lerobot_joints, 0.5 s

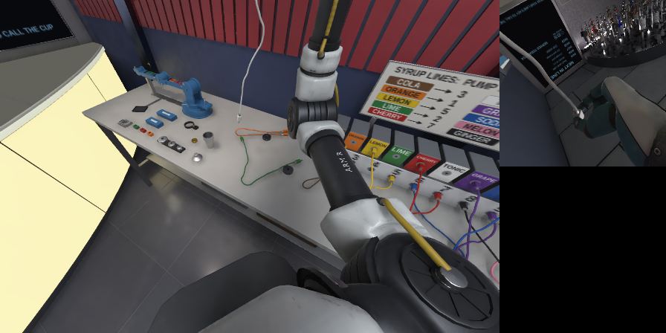R joints 83 23 100 56 -67 -103, 574 -268 759, 88 -8 46, 9 100 1, 3, tips 16 32 124, 17 57 125, 7 45 62, -10 44 56, -22 42 51. Torso joints 353. Base. Head -25 48. Camera 80 -38 600, 58 -28 -76, -42 -91 1
{"j1.pos": 83.2, "j2.pos": 22.7, "j3.pos": 100.3, "j4.pos": 56.0, "j5.pos": -66.7, "j6.pos": -103.1, "grip.pos": 4, "thumb_x.pos": 15.9, "thumb_y.pos": 32.3, "thumb_z.pos": 123.9, "index_x.pos": 17.1, "index_y.pos": 56.7, "index_z.pos": 125.4, "middle_x.pos": 6.7, "middle_y.pos": 44.8, "middle_z.pos": 62.5, "ring_x.pos": -10.0, "ring_y.pos": 43.6, "ring_z.pos": 55.6, "little_x.pos": -21.7, "little_y.pos": 41.8, "little_z.pos": 50.8, "t1.pos": 352.7, "forward.pos": 0.0, "left.pos": 0.0, "turn_left.pos": 0.0, "pan.pos": -25.0, "tilt.pos": 48.0}

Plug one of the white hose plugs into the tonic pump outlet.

{"j1.pos": 83.3, "j2.pos": 22.5, "j3.pos": 100.0, "j4.pos": 55.9, "j5.pos": -66.7, "j6.pos": -103.3, "grip.pos": 0, "thumb_x.pos": 18.2, "thumb_y.pos": 47.1, "thumb_z.pos": 119.0, "index_x.pos": 18.2, "index_y.pos": 42.5, "index_z.pos": 120.2, "middle_x.pos": 6.7, "middle_y.pos": 44.6, "middle_z.pos": 63.0, "ring_x.pos": -10.1, "ring_y.pos": 43.7, "ring_z.pos": 55.3, "little_x.pos": -21.2, "little_y.pos": 41.8, "little_z.pos": 51.1, "t1.pos": 352.7, "forward.pos": -130.0, "left.pos": -44.2, "turn_left.pos": -1.9, "pan.pos": -25.0, "tilt.pos": 48.0}
